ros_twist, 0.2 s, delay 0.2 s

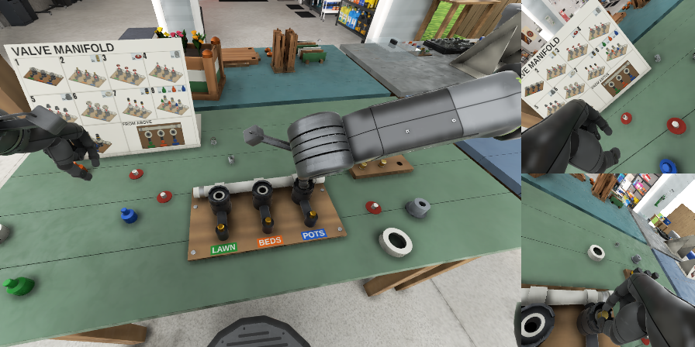R 428 -145 77, 2 -3 -100, 87 -49 3, 3, tips 16 34 124, 16 59 126, 6 45 63, -10 43 56, -22 42 50. L 463 314 123, 0 0 -100, -100 0 0, 11, tips 15 -28 124, 15 -65 125, 6 -44 75, -10 -40 66, -21 -39 60. Base. Head -6 41. Camera 140 -7 440, 66 -8 -75, -10 -100 1

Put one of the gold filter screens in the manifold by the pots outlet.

right_twist: {linear: {x: 0.000, y: 0.000, z: 0.002}, angular: {x: 0.00, y: 0.00, z: 0.00}}
right_gripper: {position: 0.007}
right_thumb: {thumb_x: 0.000, thumb_y: -0.007, thumb_z: 0.002}
right_index: {index_x: 0.000, index_y: 0.008, index_z: -0.002}
right_middle: {middle_x: 0.000, middle_y: 0.000, middle_z: 0.000}
right_ring: {ring_x: 0.000, ring_y: 0.000, ring_z: 0.000}
right_little: {little_x: 0.000, little_y: 0.000, little_z: 0.000}
left_twist: {linear: {x: 0.000, y: 0.000, z: 0.000}, angular: {x: 0.00, y: 0.00, z: 0.00}}
left_gripper: {position: 0.012}
left_thumb: {thumb_x: 0.000, thumb_y: 0.000, thumb_z: 0.000}
left_index: {index_x: 0.000, index_y: 0.000, index_z: 0.000}
left_middle: {middle_x: 0.000, middle_y: 0.000, middle_z: 0.000}
left_ring: {ring_x: 0.000, ring_y: 0.000, ring_z: 0.000}
left_little: {little_x: 0.000, little_y: 0.000, little_z: 0.000}
cmd_vel: {linear: {x: 0.000, y: 0.000}, angular: {z: 0.00}}
head: {pan: 0.00, tilt: 0.00}
